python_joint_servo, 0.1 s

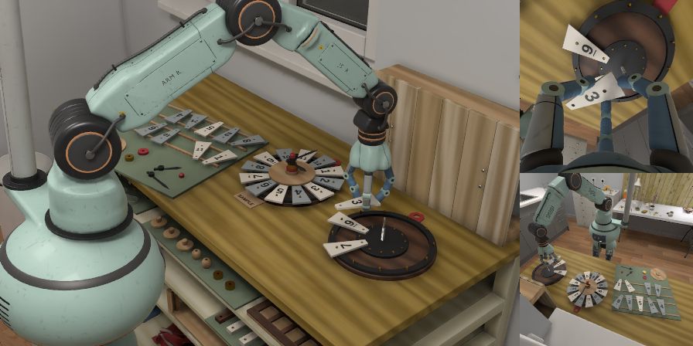R joints 16 48 81 -1 46 63, 565 -176 123, 0 -3 -100, 20 -98 3, 39, tips 0 -27 146, 23 13 146, -25 14 146. Torso joints 318. Base. Camera -416 -1080 974, 51 69 -51, 80 -60 0
arm.servo_j([0.286, 0.841, 1.414, -0.010, 0.804, 1.094])
arm.gripper.move(0.039)
arm.move_thumb(0.000, -0.027, 0.146)
arm.move_index(0.023, 0.013, 0.146)
arm.move_middle(-0.025, 0.014, 0.146)
torso.move(0.318)
base.move(0.000, 0.000, 0.000)

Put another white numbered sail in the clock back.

arm.servo_j([0.355, 0.923, 1.254, -0.014, 0.877, 1.385])
arm.gripper.move(0.024)
arm.move_thumb(0.000, -0.017, 0.142)
arm.move_index(0.015, 0.008, 0.142)
arm.move_middle(-0.012, 0.004, 0.140)
